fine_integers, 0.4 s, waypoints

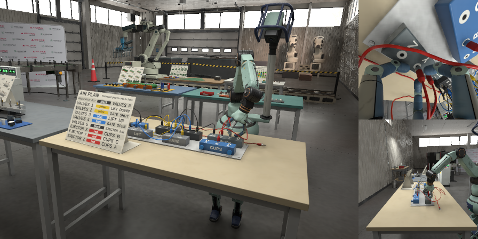R 500 85 70, 7 -38 -92, 35 -85 38, 30, tips 0 -28 135, 18 10 132, -18 10 132. Base. Camera 1881 385 510, -88 -40 -25, -42 91 3
50049,8547,7025,26952,5112,-70,3007,0,-2752,13503,1771,1044,13230,-1839,1019,13248,0,0,0

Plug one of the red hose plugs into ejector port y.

50147,8368,7503,30453,5785,-24,2536,0,-2021,13291,1751,1037,13216,-1834,1011,13254,-1,-24,-1
